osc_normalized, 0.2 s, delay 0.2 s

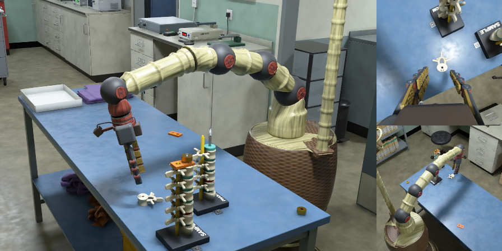R 723 339 105, -22 2 -97, 13 99 -1, 62. Base. Camera 922 1626 749, -25 -90 -35, -96 26 2

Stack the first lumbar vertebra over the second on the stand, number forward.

[-0.036, 0.019, -0.140, 0.000, 0.000, 0.000, 0.07, 0.000, 0.000, 0.000]
